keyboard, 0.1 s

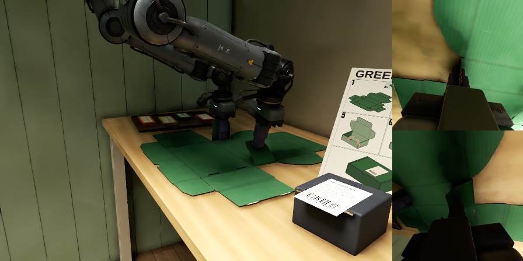R 174 266 803, -11 97 23, 42 25 -87, 0. L 87 305 996, 0 100 0, 44 0 -90, 6. Base. Camera 322, 0 28 96, 100 0 0

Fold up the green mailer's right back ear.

R> a2 f10 w5 i1 L> x6
